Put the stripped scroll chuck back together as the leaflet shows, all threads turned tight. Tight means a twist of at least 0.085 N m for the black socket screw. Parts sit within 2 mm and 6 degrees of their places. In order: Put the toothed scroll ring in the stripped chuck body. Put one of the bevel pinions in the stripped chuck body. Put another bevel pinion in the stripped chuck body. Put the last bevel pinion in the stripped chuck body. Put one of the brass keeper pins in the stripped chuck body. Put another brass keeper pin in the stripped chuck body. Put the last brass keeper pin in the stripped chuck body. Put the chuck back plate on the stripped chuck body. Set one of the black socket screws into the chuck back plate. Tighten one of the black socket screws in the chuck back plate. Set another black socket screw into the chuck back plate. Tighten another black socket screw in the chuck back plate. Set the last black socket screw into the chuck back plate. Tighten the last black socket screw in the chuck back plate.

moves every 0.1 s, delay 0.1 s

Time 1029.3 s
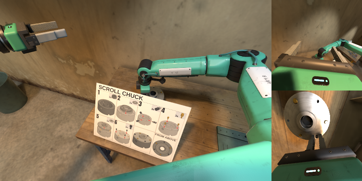C550 R512654369500600500506500400019e597572340 L441545354580506559560486421110e351591258

R501499499500450501500
R502499500500443500500e497494502
R501499500500441500500
R501499499500441501500
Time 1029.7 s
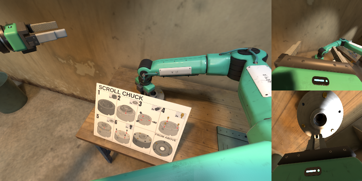C550 R512654369500600500571500430017e597571340 L441545354580506559560486421110e351591258

R501500498500441501500e497495502
R501499499500441500500
R500499499500441500500
R500499499500441501500
